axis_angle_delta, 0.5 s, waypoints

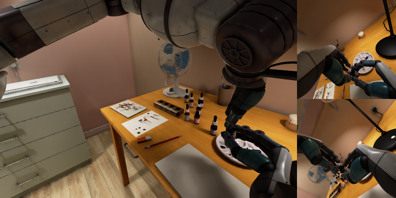R 669 -126 144, 35 94 0, 94 -35 0, 19, tips 21 37 153, 33 76 155, 9 76 154. L 668 -114 198, 4 23 -97, -96 -26 -10, 31, tips 22 -32 153, 34 -85 155, 9 -82 154. Base. Camera 306 -256 410, 50 77 -40, 82 -57 -7

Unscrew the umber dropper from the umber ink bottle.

right position: 0.0 0.1 0.0; rotation: -0.93 0.28 -0.25 0.1; gripper: 0.4; thumb: 0.4 3.2 -1.1; index: -0.2 -1.5 -0.5; middle: -0.1 -1.5 -0.6
left position: 0.0 -0.1 2.6; rotation: -0.19 0.13 -0.97 52.5; gripper: 3.2; thumb: 0.0 0.1 0.0; index: 0.0 0.1 0.0; middle: 0.0 -0.1 0.0
base: 0.0 0.0 0.0
